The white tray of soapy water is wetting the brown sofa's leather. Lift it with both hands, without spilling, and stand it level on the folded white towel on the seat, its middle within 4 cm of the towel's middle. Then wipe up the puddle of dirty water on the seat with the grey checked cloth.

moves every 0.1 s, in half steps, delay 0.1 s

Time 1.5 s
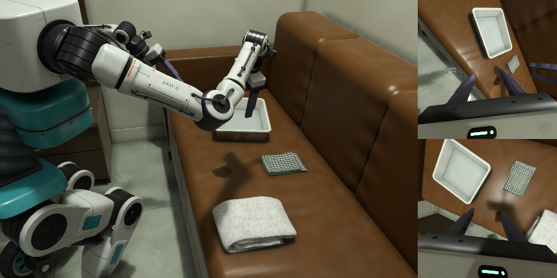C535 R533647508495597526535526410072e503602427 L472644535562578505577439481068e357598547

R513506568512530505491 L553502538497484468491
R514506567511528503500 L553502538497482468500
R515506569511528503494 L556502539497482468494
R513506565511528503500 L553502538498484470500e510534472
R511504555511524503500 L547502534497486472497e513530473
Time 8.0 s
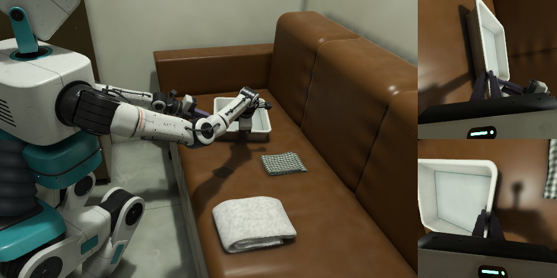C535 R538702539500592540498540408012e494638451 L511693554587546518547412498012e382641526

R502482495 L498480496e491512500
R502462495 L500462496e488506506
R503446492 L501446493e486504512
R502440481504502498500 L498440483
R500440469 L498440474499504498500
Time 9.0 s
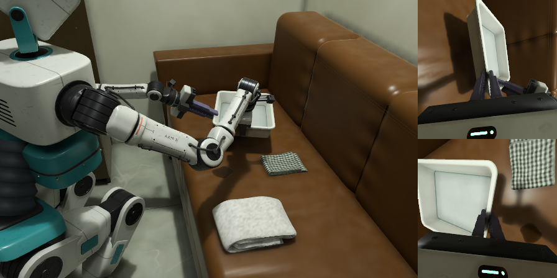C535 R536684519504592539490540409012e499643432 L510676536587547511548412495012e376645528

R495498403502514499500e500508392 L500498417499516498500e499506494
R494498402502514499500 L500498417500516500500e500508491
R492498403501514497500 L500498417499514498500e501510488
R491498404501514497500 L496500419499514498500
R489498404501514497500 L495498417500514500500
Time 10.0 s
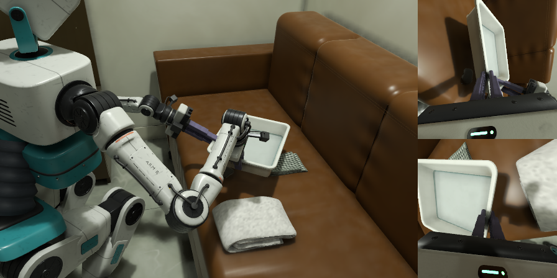C535 R529684467514592537465540415012e489642379 L509675491587547486544412482012e378650521

R476498406501514497500 L483500419500516500500e503504492
R474500407499514498500 L481500420500514500500e502508487
R472500406499514498500 L478500419500514500500e502508486
R468498408499516498500 L476500420499516498500
R468498408499516498500 L476500420499516498500
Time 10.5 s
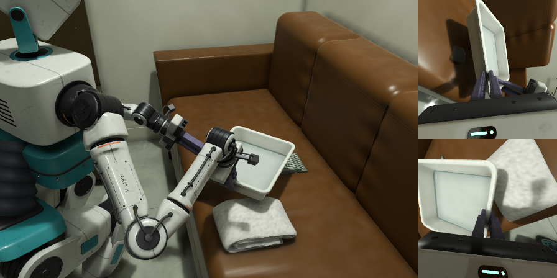C535 R520684440519592535452540422012e463648361 L503675466584547473541412475012e379652516

R466500409501516497500 L475500421500514500500
R466500409501516497500 L474500419502514499500e507506483
R467498411499516498500 L475500421500514500500
R468498413499516498500 L477502422500514500500
R473500422498514496500e407512512 L479504430500514500500
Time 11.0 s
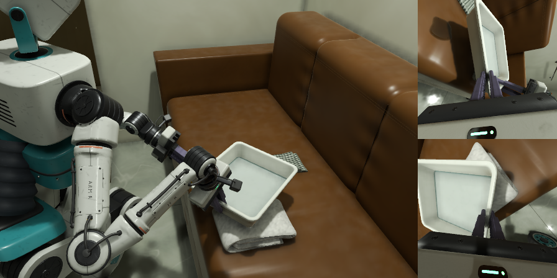C535 R511684418523592532443540428012e441648355 L498675447580547463538412471012e380654512

R477504433501512497500e421516521 L481506442500512500500
R486512455501508497500e443508516 L487514462500508500500e496512479
R493520474 L492522480
R501524488 L496526493
R502522495 L497522499
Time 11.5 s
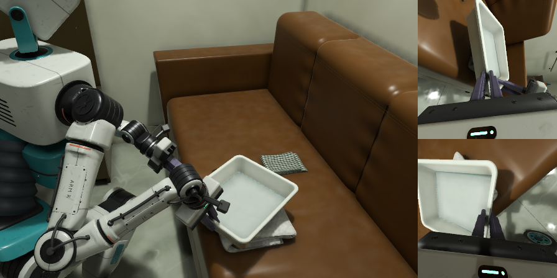C535 R506688406526592530439540432012e424649358 L495679435578546458535412468012e381656506

R501516497500502500500 L498516501
hold
L499506503503500501500
hold
L498502501
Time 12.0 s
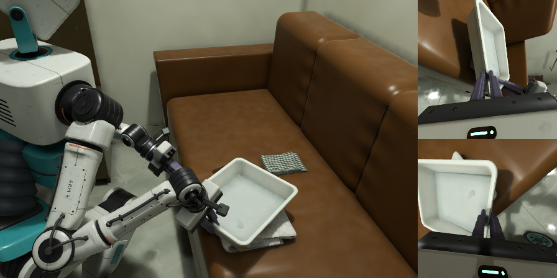C535 R506690406526592530439540432012e422650359 L495681435578546457535412468012e380657505

L498502501503500501528
hold
hold
L500502500500500500500
hold
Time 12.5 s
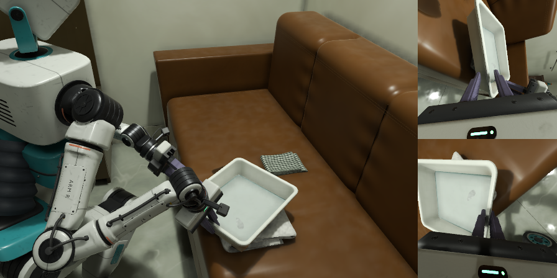C535 R506690406526592530439540431012e422650359 L495681435578546458535412468040e380657505

hold
R503504496 L498498501
R510504493 L494496505
R517502489 L491492514
R524502485 L487486523
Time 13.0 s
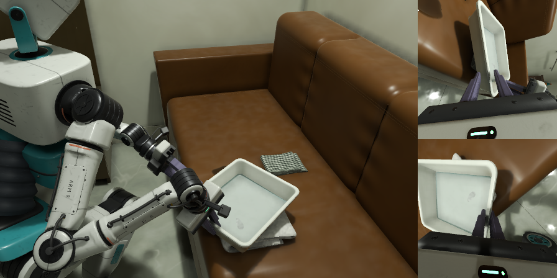C535 R507690405526592530439540432012e423650359 L494681437578547458535412468040e379657506

R528502481 L483482527
R529502478 L481484528
R524502481 L483486524
R519502485 L489490517
R513502491 L492494511e498492517
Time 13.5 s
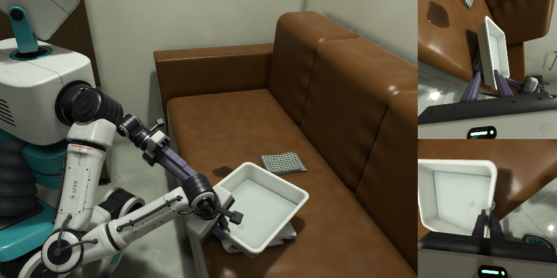C535 R514690400526592530439540432012e428649357 L489677443578546458535412468040e375657513

R507502496 Le501494511
hold
hold
hold
R503502501502502499528
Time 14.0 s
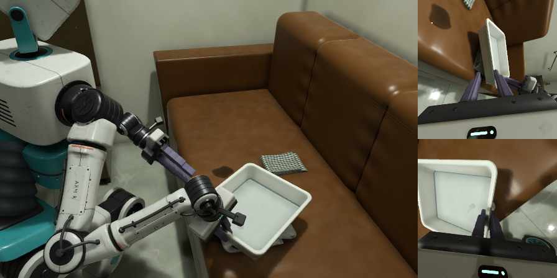C535 R515690399526592530439539432012e429649357 L489676444578546457535412468040e375656515

hold
hold
R500502500
hold
hold
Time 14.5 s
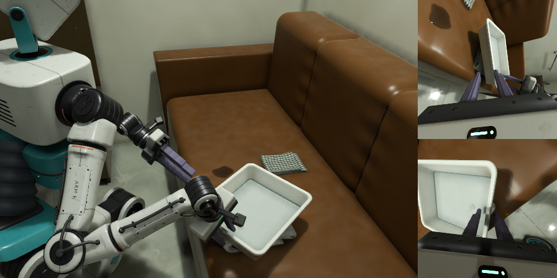C535 R515690399527592530438540432040e429649357 L489676444578546457535412468040e375656515

hold
hold
R497484499 L498498510
R495468494 L494496519
R491448491 L489492531
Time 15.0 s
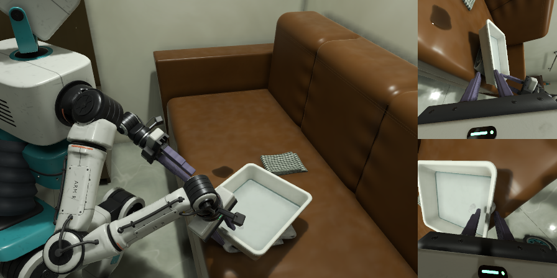C535 R515687398527592530438540433040e429649356 L488676446578546458535412468040e374656517

R491434491 L487488540
R498428501504500498500 L484486556500498500500
R509432518506500495500 L479484565
R529456552513500491500 L478482570500498500500
R550482584519498488500 L476480571500498500500
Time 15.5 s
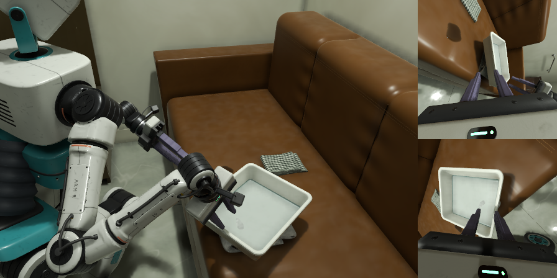C535 R516670403531589535440546435040e435646354 L483672462578546459535412468040e366652528

R560496595522498486500 L476482571500498500500e463472551
R561498597522500486500 L473482570500496500500e460470550
R561498597522500486500 L471484569e455472544
R561498597518498486503 L471484569500498500500e453472540
R560500595511494486500 L469484570500496500500e452470538
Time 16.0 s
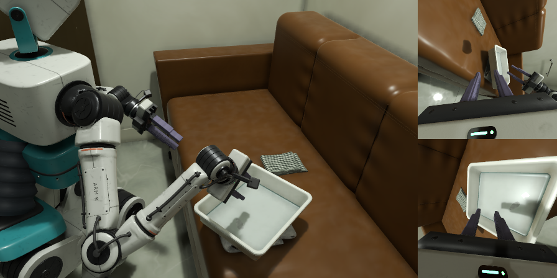C535 R533669429540576551447565445040e449654362 L475667481580546461536412469040e354645540

R559500596504490487505 L466486569
R558500594498486488500 L464486566500496500500
R557502592490482489509 L463488567500496500500
R551502586482478491500e609456527 L460488566500496500500
R545504578476476492504 L460488566500496500500
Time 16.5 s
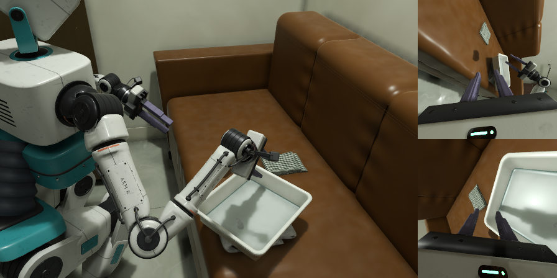C535 R547669453539574554461567436049e468653369 L466663498581547464537412470040e342639547

R540504569472476494500 L460488566500496500500
R538504561472476494504 L462490565500496500500
R534502552475476495500 L462490558
R529504548476478497503 L464490552500498500500
R529504543478482496500 L471492544498496501500
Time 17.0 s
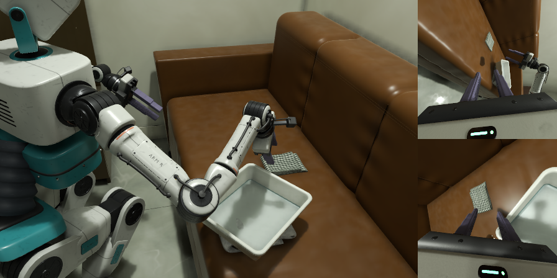C535 R557670470532585542481549415060e495634379 L455660515582546467538412472040e327631551

R531504538479482495500e538486568 L478494536e471482501
R530504541478482496503e525518586 L482496530500498500500
R529504548475480495500e522520603 L484498526
R532502553475478495503 L488498520
R535502554472476494500 L492498511
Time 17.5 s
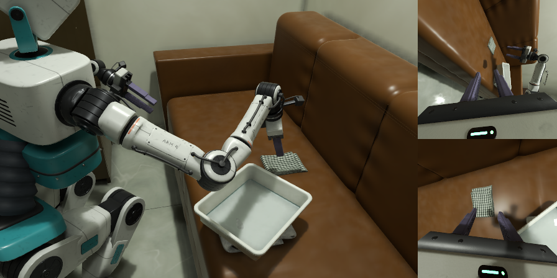C535 R565671482529592527498529404066e506630400 L449659524583546469539412473040e319627551

R535504554472476494503
R533502550474478493500
R530502545477480494500
R522500534482486496500
R516500521487490496500
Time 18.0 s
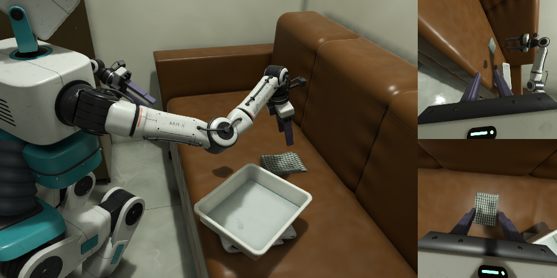C535 R574671496529595509520503402069e508624433 L449659525583546469539412473040e318627551

R508502512
R503502505
hold
hold
R500512500
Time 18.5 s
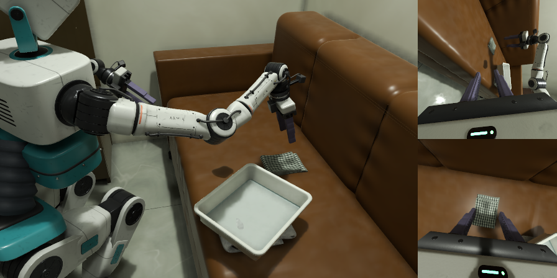C535 R575671498530595507522500402069e508622437 L449658525583546469539412473040e318627551

R500528500
R499548498
R500562500
R500574500
R500578500
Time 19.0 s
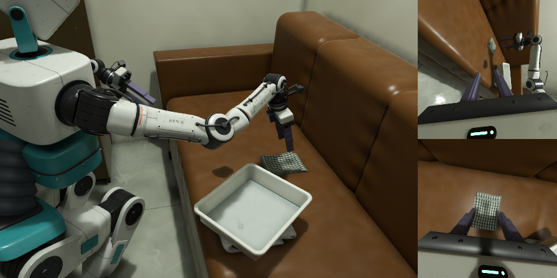C535 R575683498530595507522500402069e506626436 L449658525583546469539412473040e318627551

R500576500
R498572501
R500556500
R500542500
R500530500
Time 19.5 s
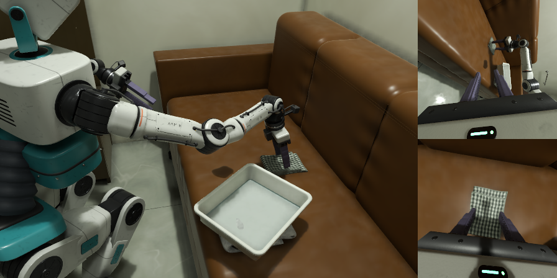C535 R575703497530595507522500402069e503632439 L449658525583546469539412473040e318627551

R500524500
R500514500
R500512500500500500490
R498512501501500502490
R498512501501500502490
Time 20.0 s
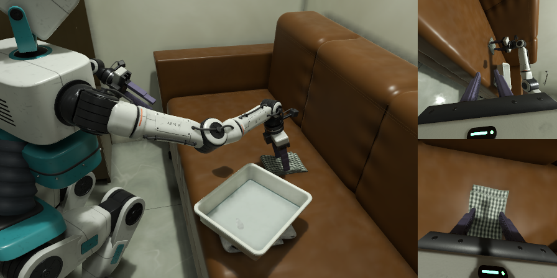C535 R575705497531595506522499402069e502633440 L448658525583546469539412473040e318627551

hold
hold
R499512498501500502496
hold
hold
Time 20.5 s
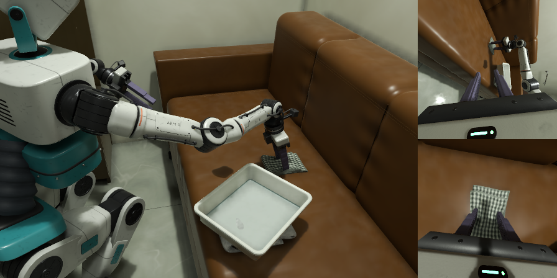C535 R575705498530595507522500402056e502633441 L448658525583546469539412473040e318627551

R499512498500500500490
R499512498500500500490
R496512497501500502494
hold
hold
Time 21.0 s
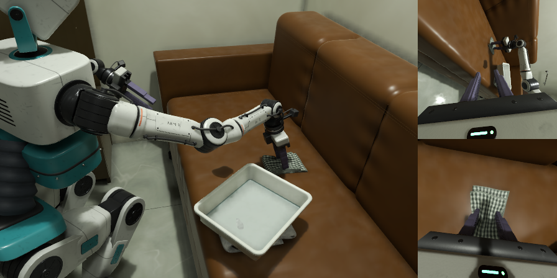C535 R576705498530595507522500402047e502633441 L449658525583546469539412473040e318627551

hold
hold
hold
R497512499501500502490
R497512499501500502490
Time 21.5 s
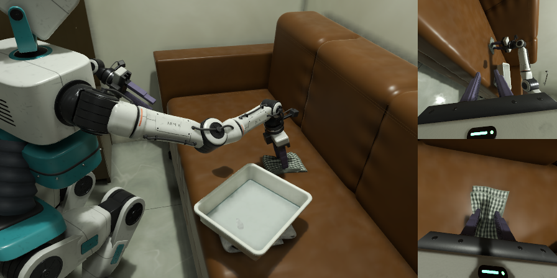C535 R576705498530595507522500402032e502633440 L449658525583546469539412473040e318627551

R497512499501500502495
hold
hold
hold
R497512499500500500490
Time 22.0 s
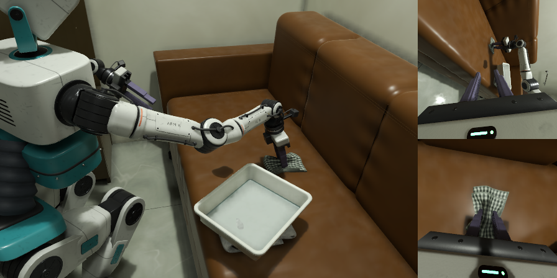C535 R576705498530595507522500402028e502633440 L449658525583546469539412473040e318627551

R497514499498500501490
R498514496499500503494
hold
R497514495501500502493
R498514496498500501493
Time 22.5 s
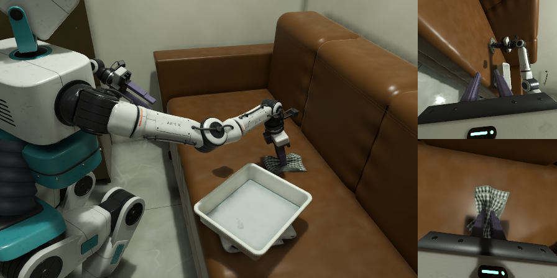C535 R576705498530595507522500403011e502633441 L448658525583546469539412473040e318627551

R497514495498500501495
R497514495498500501495
R497514495499500503495
hold
hold
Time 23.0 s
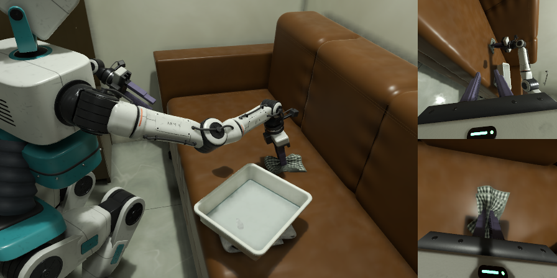C535 R576705498530595508523501403010e502633441 L448658525583546469539412473040e318627551

R497500495
R497484495
R495456496
R487436500
R458444502e513502460
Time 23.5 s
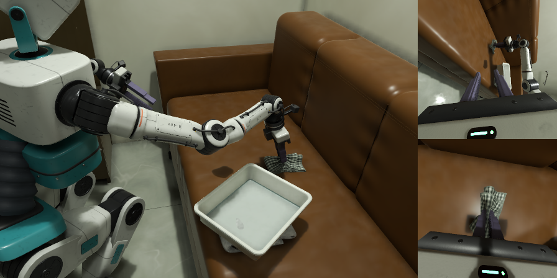C535 R575698498530595507522500403009e503632438 L449658525583546469539412473040e318627551

R426464505499500503500e507512453
R408484505498500505500
R402496506
R397502506498500505500
R397502506498500505500
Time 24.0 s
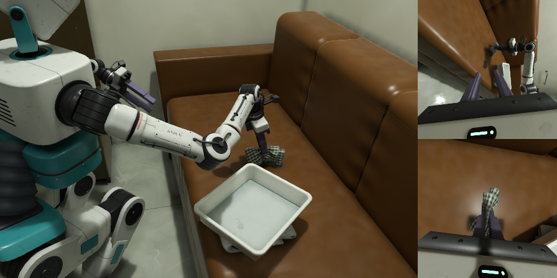C535 R553691499529596507522500403009e504636427 L449658525583546469539412473040e318627551

R397502506498500505500
R397504506498500505500
R397504506498500505500
R400506507498500505500
R413520507498500505500
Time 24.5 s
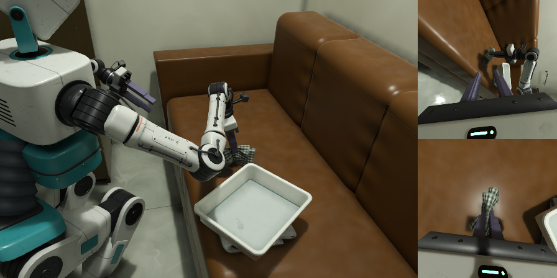C535 R525692500526596506522500403009e500643423 L449658525583546469539412473040e318627551

R433538505e485522501
R462548501
R487552500
R498544501501500502500
R504530498
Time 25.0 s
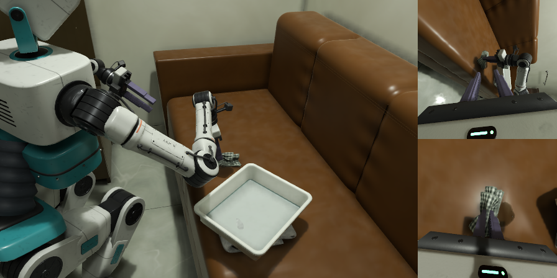C535 R513703501523597505522500402009e496649423 L449658525583546469539412473040e318627551

R519516485
R535510468
R541510440
R539510414
R526510399
